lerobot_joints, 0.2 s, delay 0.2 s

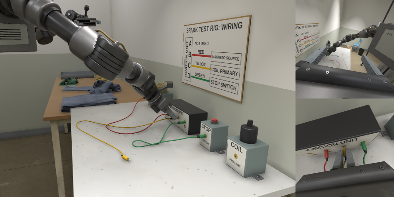R joints 28 56 -53 91 -19 -49 -82, 575 -499 59, 62 -28 -73, -41 -91 0, 11. L joints 69 35 -48 96 -55 46 -120, 492 59 494, -33 -94 -9, -94 34 -5, 110. Torso joints 898. Base. Camera -163 -1102 383, 67 70 -25, 72 -69 0
{"right_j1.pos": 27.7, "right_j2.pos": 56.4, "right_j3.pos": -52.6, "right_j4.pos": 90.7, "right_j5.pos": -19.4, "right_j6.pos": -49.4, "right_j7.pos": -81.8, "right_grip.pos": 10, "left_j1.pos": 68.7, "left_j2.pos": 34.9, "left_j3.pos": -47.9, "left_j4.pos": 96.4, "left_j5.pos": -54.9, "left_j6.pos": 46.4, "left_j7.pos": -119.8, "left_grip.pos": 100, "t1.pos": 898.0, "forward.pos": 0.0, "left.pos": 0.0, "turn_left.pos": 0.0}

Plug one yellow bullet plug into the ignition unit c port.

{"right_j1.pos": 28.5, "right_j2.pos": 55.8, "right_j3.pos": -52.6, "right_j4.pos": 89.0, "right_j5.pos": -19.4, "right_j6.pos": -48.6, "right_j7.pos": -82.5, "right_grip.pos": 0, "left_j1.pos": 68.9, "left_j2.pos": 34.8, "left_j3.pos": -48.2, "left_j4.pos": 95.9, "left_j5.pos": -55.0, "left_j6.pos": 46.5, "left_j7.pos": -120.0, "left_grip.pos": 100, "t1.pos": 898.0, "forward.pos": 0.1, "left.pos": 0.0, "turn_left.pos": 0.0}
